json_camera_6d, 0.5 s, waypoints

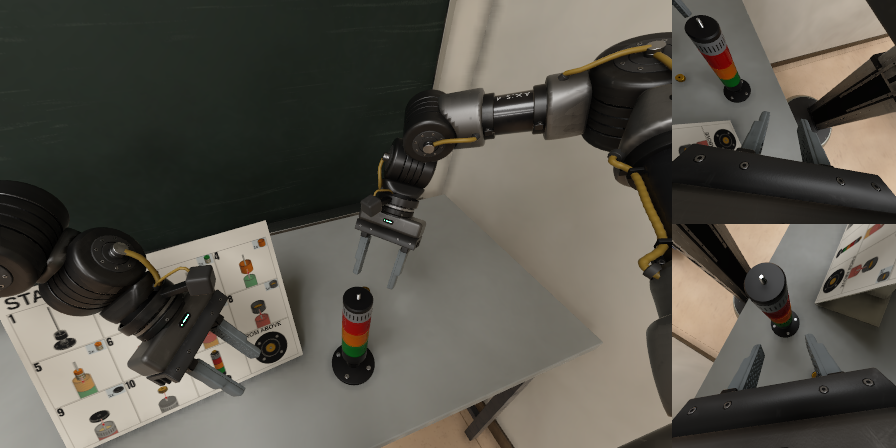R 72 93 585, -25 94 24, -87 -33 38, 58. L -124 190 417, 63 67 39, -22 64 -74, 40. Base. Head -17 41. Camera 658, 0 -75 -66
{"right": {"position": [0.072, 0.093, 0.585], "rotation": [-0.431, 0.113, -0.895, -0.866, -0.329, 0.375], "gripper": 0.058}, "left": {"position": [-0.124, 0.190, 0.417], "rotation": [0.747, -0.373, -0.550, -0.224, 0.639, -0.736], "gripper": 0.040}, "base": [0.000, 0.000, 0.000], "head": [-0.296, 0.717]}

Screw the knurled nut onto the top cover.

{"right": {"position": [0.074, 0.113, 0.662], "rotation": [-0.208, 0.390, -0.897, -0.976, -0.145, 0.163], "gripper": 0.055}, "left": {"position": [-0.123, 0.190, 0.417], "rotation": [0.747, -0.373, -0.550, -0.224, 0.638, -0.736], "gripper": 0.040}, "base": [0.000, 0.000, 0.000], "head": [-0.295, 0.716]}
